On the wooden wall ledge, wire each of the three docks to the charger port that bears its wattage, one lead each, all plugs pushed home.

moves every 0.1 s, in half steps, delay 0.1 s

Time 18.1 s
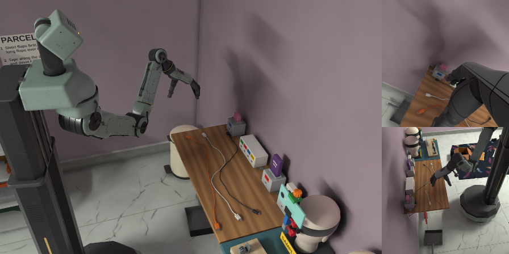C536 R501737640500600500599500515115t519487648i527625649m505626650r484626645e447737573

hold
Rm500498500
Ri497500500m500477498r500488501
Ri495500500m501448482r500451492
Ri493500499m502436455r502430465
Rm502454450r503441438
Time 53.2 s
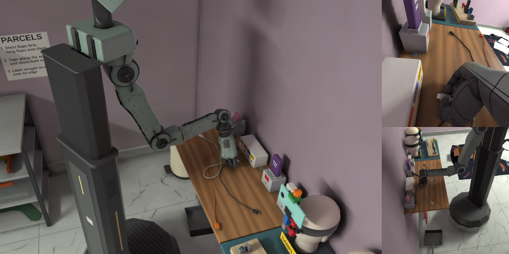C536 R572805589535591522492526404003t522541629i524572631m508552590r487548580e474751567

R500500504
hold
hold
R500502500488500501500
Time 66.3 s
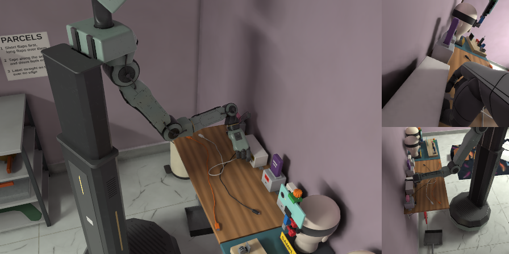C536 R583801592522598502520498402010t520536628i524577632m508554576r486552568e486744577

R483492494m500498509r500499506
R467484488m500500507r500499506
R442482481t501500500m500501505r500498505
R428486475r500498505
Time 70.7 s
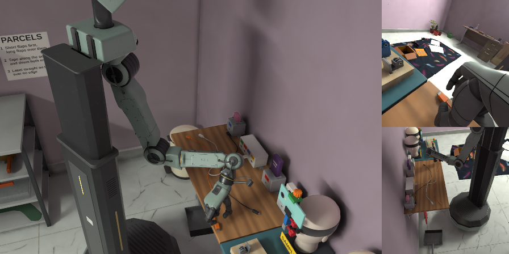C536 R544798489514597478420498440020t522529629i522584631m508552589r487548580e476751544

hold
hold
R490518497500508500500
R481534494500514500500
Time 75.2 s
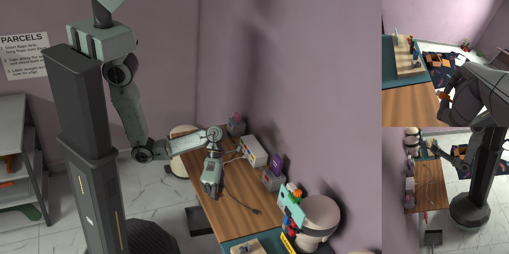C536 R542774504521597486460495408005t522538628i525569631m508554576r486552567e460755550

R499480578500464502500
R500492585498464502500
R501498591498466500500
R502502599500468500500
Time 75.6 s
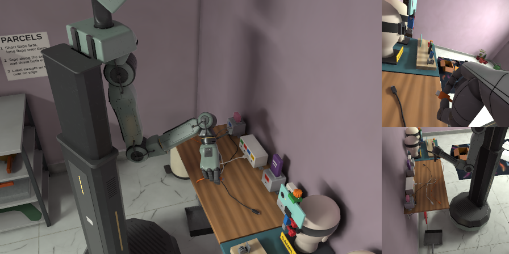C536 R542770522523597490487493401004t522538628i526569631m508554576r486552567e453756552

R502504603500470502500
R502506603500470502500
R502504603500470502500
R502504603500470500500
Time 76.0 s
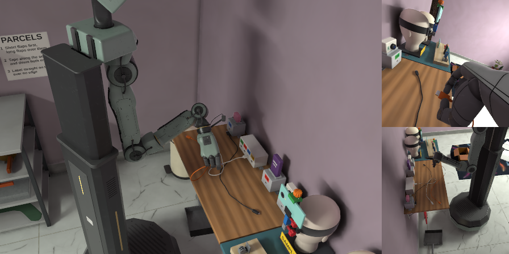C536 R542771545524597494510491401004t522538628i526569631m508554576r486552567e448756553

R504504603500472500500
R504504603502476502500
R506506603502478502500
R510512604500482500500
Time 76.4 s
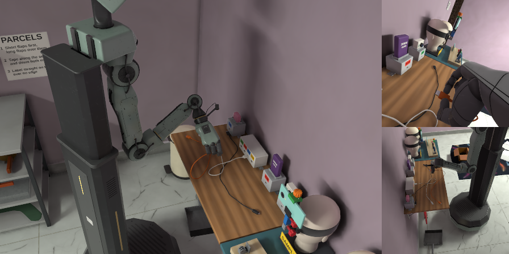C536 R543771568524597497529490405004t522538628i526569631m508554576r487552567e449756555

R521522597500488500500
R534538585500492500500
R548554568500494500500
R559566549500494500500
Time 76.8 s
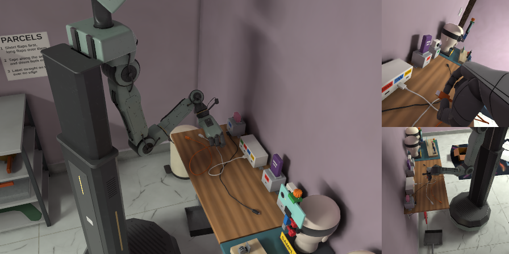C536 R548778588525597498537488408004t522538628i526569631m508554576r487552567e456755562

R564572534500496500500t503510496i500490495
R565574526500496500500
R558566519500496500500
R545552513500496500500
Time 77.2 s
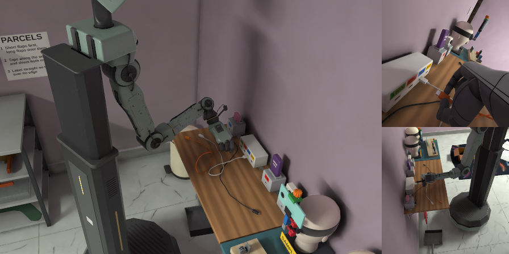C536 R562794595524597497540487409005t523538628i524569631m508554576r487552567e465753569

R529532509
R512512503
hold
R500500500t502508498i501493497
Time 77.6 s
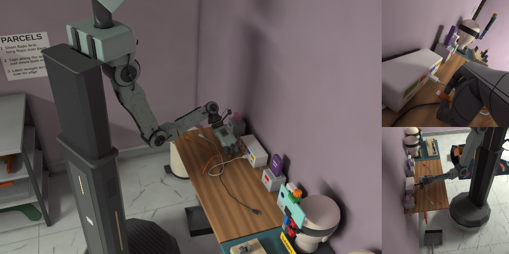C536 R567799597524597497542487410005t523538628i524569631m508554576r487552567e469751572

Rt502505499i501495498
hold
Rt502505498
hold
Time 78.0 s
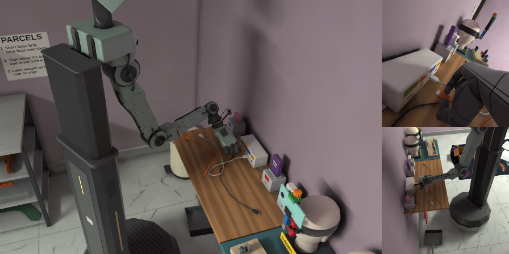C536 R567800597524597497542487410005t523537629i524569631m508554576r487552567e469751571

R504502500
R522506505
R535508510500500498500
R537506512r500499501
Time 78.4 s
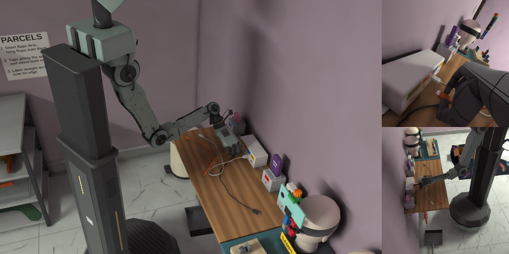C536 R569800597524597497542487410005t523537629i524569631m508554576r487552567e471751572

R531504512t501507497i501494497
R523502507500498500500t501508497i501493496
R514500504t501506498i501495497
R508500503
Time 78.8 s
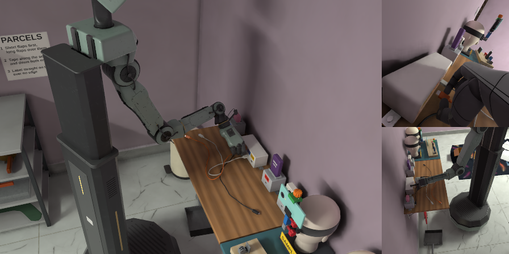C536 R577801600525597497542487410005t523538629i524569631m508554576r487551568e476748576

Rt501505498
hold
hold
hold
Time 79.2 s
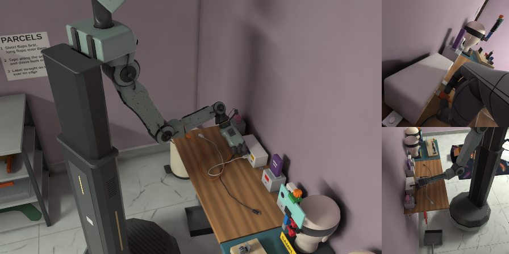C536 R577801600525597497542487410005t523537629i524569631m508554576r487551568e477748576

R504500502500498500500
R506500503
R506500503
R504500502
R504500502t502507497
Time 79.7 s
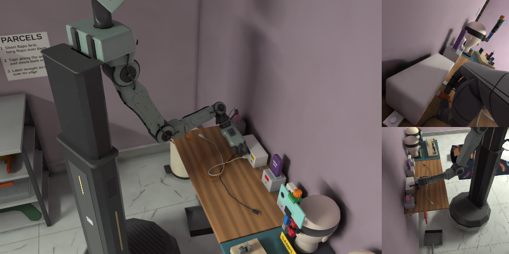C536 R578801601525597497543487411005t523537629i524569631m508554576r487551568e478747577

R506500503t502508497i501493497
R508502503
Rt502509497i501491496
Rt503510496i502491495
